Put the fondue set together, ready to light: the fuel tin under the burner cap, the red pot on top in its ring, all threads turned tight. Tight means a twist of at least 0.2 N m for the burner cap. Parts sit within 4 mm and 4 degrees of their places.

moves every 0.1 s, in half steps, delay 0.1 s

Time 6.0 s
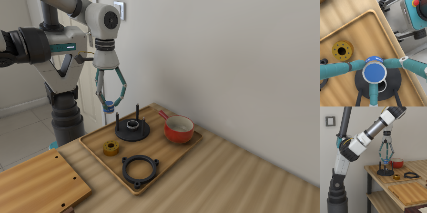C530 R463590403500600500518500598034t500478698i521512699m479512699e389485356

R610504555500476500500e607530538
R587508543500480500500e581528530
R552508527
R523502514t500511497i483491494m519490493
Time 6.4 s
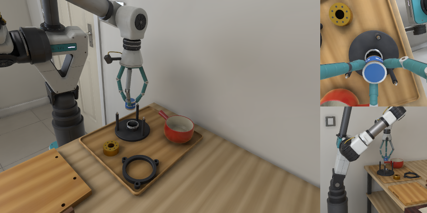C530 R482591412499600499503501600034t500478698i521512699m479512699e410490364

hold
R499498503501500497500
Rm518491494
hold
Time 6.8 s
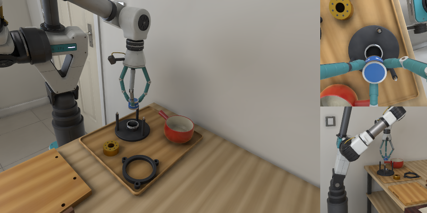C530 R483591412500600500503500600034t500478698i521512699m479513699e411490364

hold
R499516503
R497542499
R497572499e524526493
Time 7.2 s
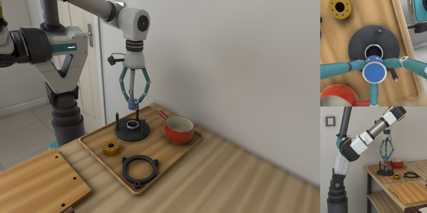C530 R483594412500600500503500600034t500478698i521512699m479513699e411491363

R499590498e529530494
R499586503i482492494m518490494e531530498
R499574503e527530495
R499556503e521524497
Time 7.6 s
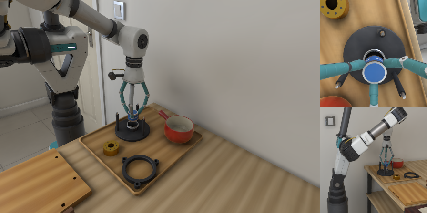C530 R482608412500600500503500600034t500478698i521512699m479513699e416496363

R499544503e517520497
R499534503e515518498
R499532503e512512500
R499522503e509510499
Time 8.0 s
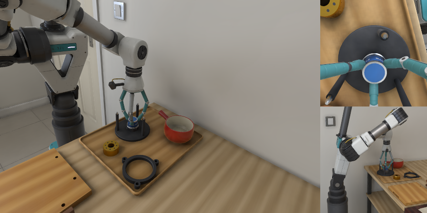C530 R482615412500600500503500600034t500478698i521512699m479513699e419498363

R499512503
hold
hold
Rt500507499i488495497m512494497
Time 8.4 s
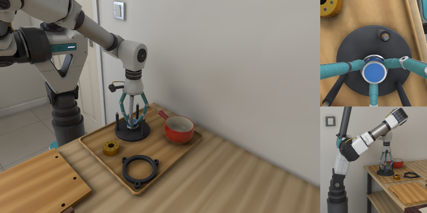C530 R482617412500600500503500600034t500478698i521512699m479512699e419499363

R501500502t500502500i497499500m503498500
Rt500499500i501500500m499500500
Ri501501500m499501500
Rt500499499i501501499m498501500
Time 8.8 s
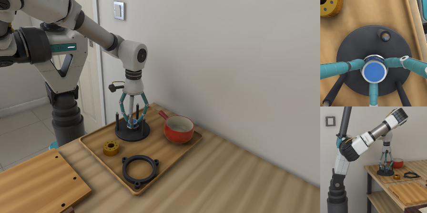C530 R482617412500600500503500600038t500476699i523513699m478513698e419499363

R499494503t500501499i499500499m499500500
R499470503498498501500t500497500i502502500m495503501
R499440503500494500500t500488501i509506501m489507501
R498406497500490500500t500483501i513508501m486508501e462472490
